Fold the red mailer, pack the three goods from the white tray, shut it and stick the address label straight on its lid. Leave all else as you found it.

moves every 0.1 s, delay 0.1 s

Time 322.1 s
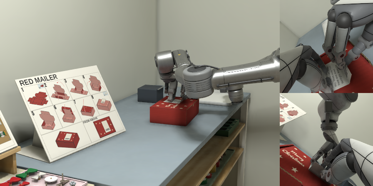C513 R547605701437574523428433520000t517539634i525556635m507555635r489545564e619597768 L534612707500600502474502404005t517465622i518434623m507453581r489456571e550570599

Rt499494500i500506500m500506500
Rt498489500i500512500m500512500r500499504 Li498494504
Rt498485500i500513500m500514500r500499505
Rt498485500i501510500r500499506
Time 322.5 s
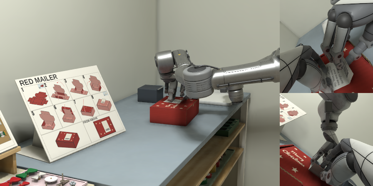C513 R547605701437574523428433520015t516533633i525564635m507564635r489545566e619597768 L534612707500600502474502404006t517465622i518434624m507453581r489456571e550570599

Rt498488500r500499504 Lt499504501
hold
Rm500501501
R502500501r500500501 Lt500501500
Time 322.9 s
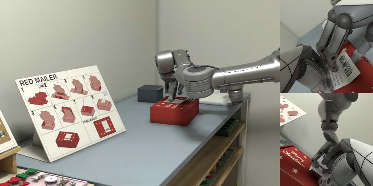C513 R547605701437574523429433521034t514521633i526572635m507571635r489543571e619597768 L534612707500600502474502404008t517467623i518433624m507453581r489456571e550570599

R503500500t500499501
R503499500t500501501 Li499494502
R506499499t500502501 L501506499t500500501
R509499497t500503501 Lt500499500
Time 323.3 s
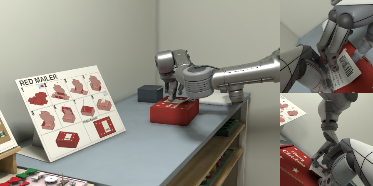C513 R548605701437574523429433521034t514521634i526572635m507572636r489543571e619597768 L534612707500600502474502404008t517467622i518433624m507453581r489456571e550570599

R512500495t501505500
R514500495t501505500
R515498494t501505500 L502505500
R515493494t501504500 Lt500499500
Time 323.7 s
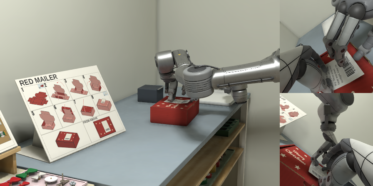C513 R554605699437574523429433521028t515527635i526572635m507572636r489543571e619600767 L534612707500600502474502404008t517467622i518432623m507453581r489456571e550570599

R511487500498499497500e503506499 L502506500
R505481512494498493500e511502510 Li498496503
R499484525491497489500e519492524
R494492536488495485500 Lt500498500i500500501m500500499
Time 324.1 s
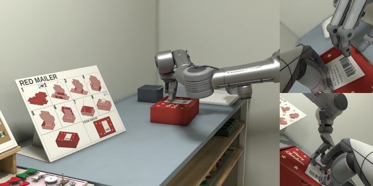C513 R556600701442579517424439522026t515529634i526572635m507572636r489543571e623600770 L534612707500600502474502404007t517466622i518432623m507453581r489456571e550570599

R491498541486494482500 Lt501495499i501504499m500500497r500500497
R491500543484494481500 Lm500500496
R491503537486495482500 Lt500497499r500500497
R491507528489496484500e521478521 Lm500500497r500500497
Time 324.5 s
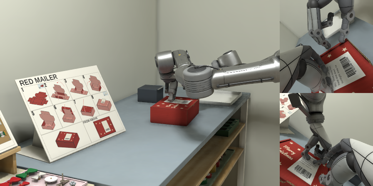C513 R553600717464593496409466525026t515530634i526572635m507572636r489543571e637591786 L534613707500600502474502404002t518462621i519436622m507453577r489456569e550570599

R490512517492497486500e509483512 L501505498t499501501i499499501m500500497
R489516509495497487500 Lt499502501m500500498
R488520505496498487500 L501506498i499498502m499500500
R488520503497498487500 Lm500500502r500500501
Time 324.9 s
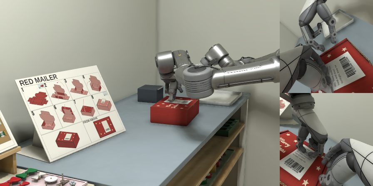C513 R549607723487598485403491523026t515530634i526572635m507572636r489543571e638585789 L534613707500600501474501404001t518462621i519436621m507453574r489456566e550570599

R491515502498498490500 Lt499503501r500500502
R496511501 Lm500500502
Lm500500502r500500502
Rt501504499 L500507499i499498502
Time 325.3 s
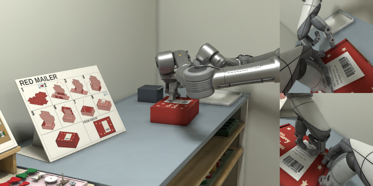C513 R548609723496598483402500521028t515527635i526572635m507570634r489543571e635583788 L534613707500600502474502404002t518463621i519436622m507453577r489456569e550570599

L500507499m500500502
Rt501505499 L504506498t499504502i499496502r500500501
Rt501506499m500501501 L511504495t499508502i499492502m500500502r500500501
Rt501509499i499498500m500500501r500500497 L517503493t498513501i498487502r500500502
Rt501509499 L519502492t498514501i498486502m500500502
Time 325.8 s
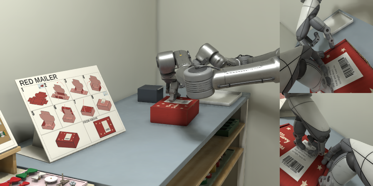C513 R548609723496598483402500521028t515526634i526572635m507570634r489543571e635583788 L538613706500600501474501404010t517468621i518431622m507453579r489456570e550571597

R500510500500500500500t501509499r500500497 L519502492499500500500t498512501i498488501
Rt501509499r500500497 L520501492t499509501i499491501
L519500492498501499500i499494501
Rm500500501r500500497 L518499492i499496501
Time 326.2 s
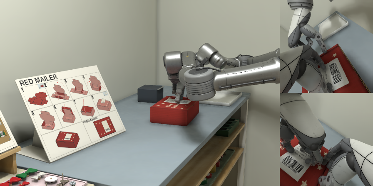C513 R547609723497598483402500521027t515526635i525570635m507570634r489544567e635583788 L544613703500600501474501404027t515480622i517419623m507453580r489456571e550571593

L510499496t500499500
Rt501508499r500501498 L495500502t501493499i501505499m500500498r500500499
Rt501507499 L482500507t501488498i502511497m500500496r500500497
Rt501506499r500501500 L478500509t501487497i502514496
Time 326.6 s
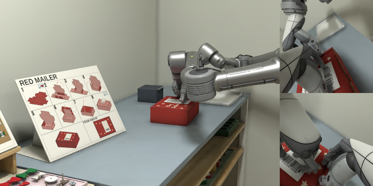C513 R547609723497598483402500521026t515527635i525570635m507569634r489544564e635583788 L544612702501600500473500404022t515475622i517422623m507453579r489456570e550571594

R501510501i501501500m500501501r500500502 L478500509t500502501i500499501m500500502r500500501
Rt501505499 L478501508t499507501
Rr500500502 L478501508
Rt501506499 L478501508i499497501
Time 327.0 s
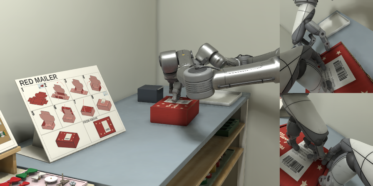C513 R548609723497598483402500521027t515527634i526571635m507569634r489544566e635583788 L536612706501600500473500404022t515476622i517423623m507453580r489456571e550570600

Rt501508499i500499500m500500501 L478501508i499497501
Rt501509499r500500499 L477502508
Rt501509499m500499501r500500498 L482502507
Rt501509499 L491502503i499497501
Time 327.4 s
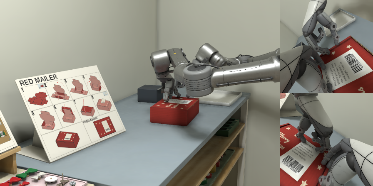C513 R548609723496598483402500521026t515527634i526570635m507570634r489544566e635583788 L527612709501600500473500404024t515478622i517422623m507453581r489456571e550569606

Rt501508499 Lt500500501
Rt501507499m500500501 Li499497502
Rt501506499 Li499497502
R500500500t501505499i500501500m500501501r500500501 L500491499t499505501i498493502
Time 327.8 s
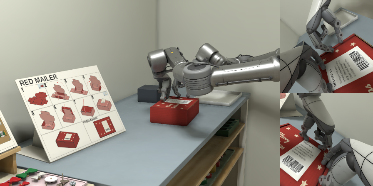C513 R548609723497598483402500521026t515528635i526570635m507570634r489544565e635583788 L526612709501600500473500404024t515477622i517421623m507453581r489456571e550569606

R500482500t500500499i500505500m500505501r500499503 L500471498t498509503i498488504
R504465504t499493500i500509500m500509501r500499506 L500457491500497501500t499507502i499492503
R511456509499500501500t498490500i500509500m500510500 L501458477500494501500t499503502i500499501
R518461516498499501500m500506500 L500469462500492500500i501503500e497484463
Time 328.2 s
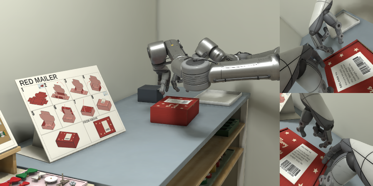C513 R549598726496598482402500521036t514525634i526578635m507577635r489543570e635577790 L526599706500600500477500403036t514485625i515411627m507453581r489456571e549562601

R522468524498499501500 L497479452500489500500
R525474530497499500500r500500501 L495485447500488500500
R527475532497499500500 L496487446500487499500
R528475533497498500500 L496486446500487499500
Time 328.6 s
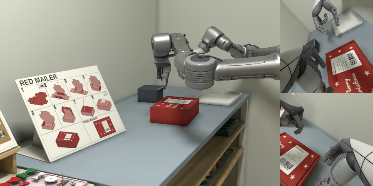C513 R558586737495597478402500520042t514521634i526580635m507580635r489543571e650568798 L524591685499600500493500400034t514484625i516414627m507453581r489456571e550558580

R528474533497498500500 L496486445500487500500
R522480525497499500500 L496486445499487500500
R511489512 L496486445499487499500
L495486445500487499500e518486456
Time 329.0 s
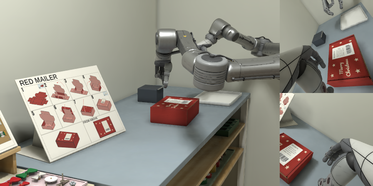C513 R567578747495596474402500518043t514521634i526580635m507580635r489543572e665560803 L522584661499600500514500401035t514484625i516414627m507453581r489456571e556555559

L495487445500488499500
L497489456500490500500
L499494478
L500498495
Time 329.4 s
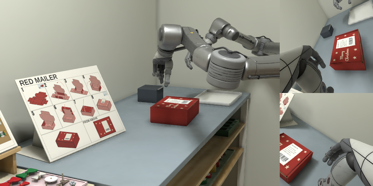C513 R567578747496597474402500518043t514521634i526580635m507580635r489543572e665560803 L521581646499600501525501403035t514484625i516414627m507453581r489456571e563551544

hold
L501500500
hold
R502499499
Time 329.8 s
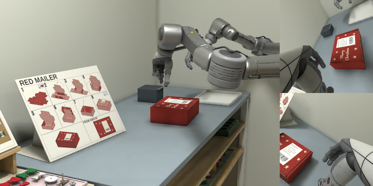C513 R567578747496597474402500518043t514521634i526580635m507580635r489543572e664560803 L521581647499600500525500403035t514484625i516414627m507453581r489456571e563550545

L502499498
hold
L501500499
hold
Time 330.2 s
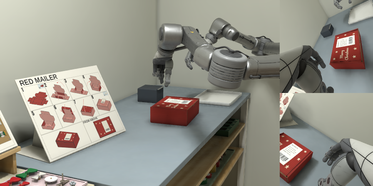C513 R567578747496597474402500518043t514521634i526580635m507580635r489543572e665560803 L521581646499600500525500403035t514484625i516414627m507453581r489456571e563550544

hold
L511505518500505500500t500499499i500502498
L521512536500510500500t501496497i500505497
L525516546499512500500
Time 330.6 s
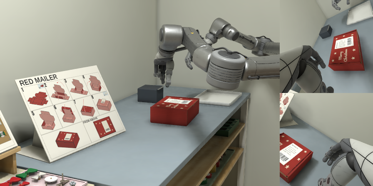C513 R567578747496597475402500518043t514521634i526580635m507580635r489543572e665560803 L525584653499600500519500402032t514483624i516416625m507453581r489456571e560553549

L525515545500512500500i501504499
L526514544500512500500t500498499
L526515544501512500500e486511537
L525515544501512500500t500498500
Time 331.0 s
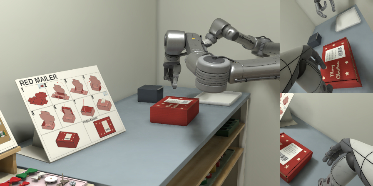C513 R567578747496597474402500518043t514521634i526580635m507580635r489543572e664560803 L536591674500600499499499400027t515480622i517420624m507453581r489456571e554558564

L525515544501512500500t500500501i500503499m500500499
L525515544500512500500t500496500i501506498m500500497r500500498
L525516542500512500500t500499500i499500500m500499500r500500501
L522515537501511500500t500498499i500501500r500500501
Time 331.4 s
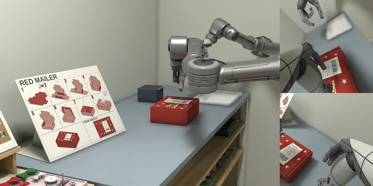C513 R567578747496597474402500518043t514521634i526580635m507580635r489543572e664560803 L546598693500600499482499402023t515477622i517423623m507453579r489456571e550562581

L517516529501508500500i499497501m500500502
L512520519501505501500i500498500
L507525510501503501500t500501500
L503526504
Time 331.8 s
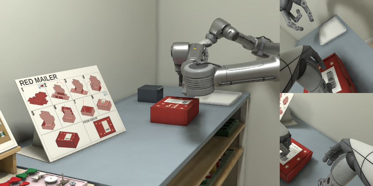C513 R567578747496597474402500518043t514521634i526580635m507580635r489543572e664560803 L550607700499600499475499403024t515477622i517421623m507453581r489456571e550568590

L501524500
L501515499
hold
L501500498500500500500
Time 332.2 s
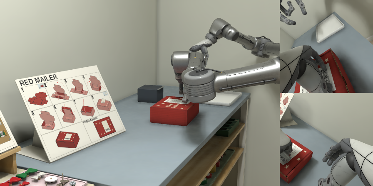C513 R567578747496597474402500518043t514521634i526580635m507580635r489543572e664560803 L550612701499600500475500403025t515478622i517421623m507453581r489456571e550572590

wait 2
L500502499
L500503499
L500504499
hold
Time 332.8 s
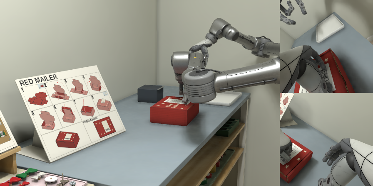C513 R567578747496597474402500518043t514521634i526580635m507580635r489543572e664560803 L550613701499600500475500403025t515478622i517421623m507453581r489456571e550573590

R501499499 L500504498i499500501
L500505498i499500502
hold
L500505498t500499501
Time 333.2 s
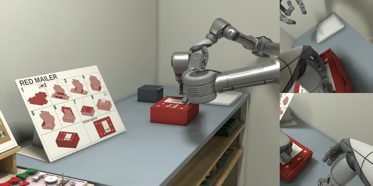C513 R567578747496597474402500518043t514521634i526580635m507580635r489543572e665560803 L550613701499600501475500403025t515478622i517421623m507453581r489456571e550573590

Li499499502
hold
Li499499502
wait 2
L500481498t500503501i499494502
L498464495499499500500t498507504i498490505
L494458486500497500500t499506503i499493503
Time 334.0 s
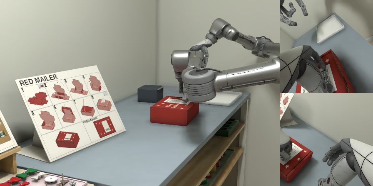C513 R567579747496597474402500518043t514521634i526580635m507580635r489543572e664560803 L549604700499600500476500403033t514482625i515414627m507453581r489456572e550569590

L490466474500494500500i500498501
L483474462500490500500
L478480455500488500500
L477484452499487500500
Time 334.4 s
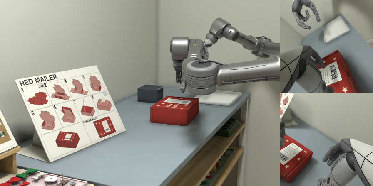C513 R567578747496597474402500518043t514521634i526580635m507580635r489543572e665560803 L542594684499600500490500401034t514484626i516414627m507453581r489456572e551562577

L477485452499487500500
L478484453500487500500
L477484453500488499500e513487462
L477484453499488499500e514484464
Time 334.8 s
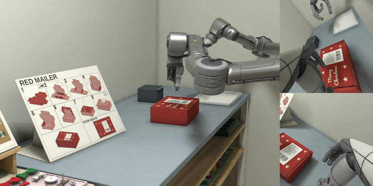C513 R567578747496597474402500518043t514521634i526580635m507580635r489543572e665560803 L534589667500600500506500400034t514484625i516414627m507453581r489456572e556558559

L477484452499487500500
L477484452499487500500
L479485455500488500500
L487491472500493500500
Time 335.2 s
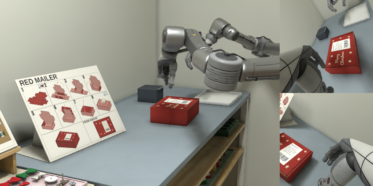C513 R567578747496597474402500518043t514521634i526580635m507580635r489543572e665560803 L524583648500600500524500403034t514484625i516414627m507453581r489456572e563552545

L496496489
L500499499499500500500
hold
hold
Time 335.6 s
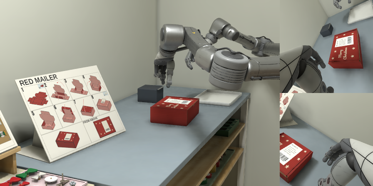C513 R567578747496597474402500518043t514521634i526580635m507580635r489543572e665560803 L523582645500600499526499403034t514484625i516414627m507453581r489456572e564551543

hold
R501499499
L501500500
hold
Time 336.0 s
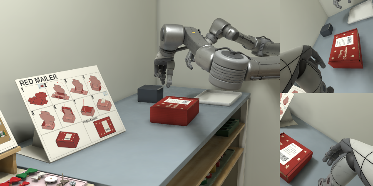C513 R567578747496597474402500518043t514521634i526580635m507580635r489543572e664560803 L523582645500600499526499403034t514484625i516414627m507453581r489456572e564551543

hold
hold
hold
hold
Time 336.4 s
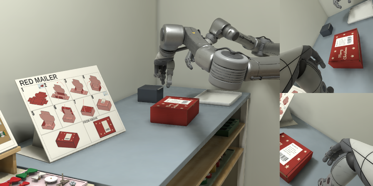C513 R567578747496597474402500518043t514521634i526580635m507580635r489543572e664560803 L523582645500600499526499403034t514484625i516414627m507453581r489456572e564551543

done
